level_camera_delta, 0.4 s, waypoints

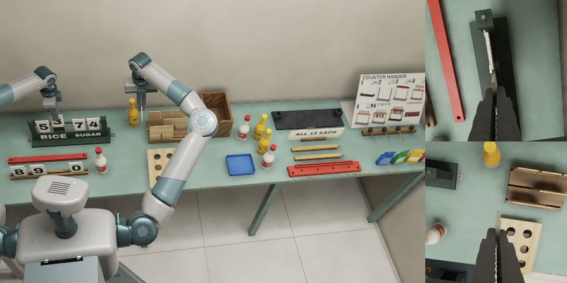R -129 1391 1140, 0 100 0, 99 0 16, 4. L -513 1533 1159, -1 100 0, -16 0 99, 4. Base. Camera 1699, 10 81 58, 99 -13 0

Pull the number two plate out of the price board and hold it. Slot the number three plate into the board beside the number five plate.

R500500500500500500496 L500533499500500499496 B500500500
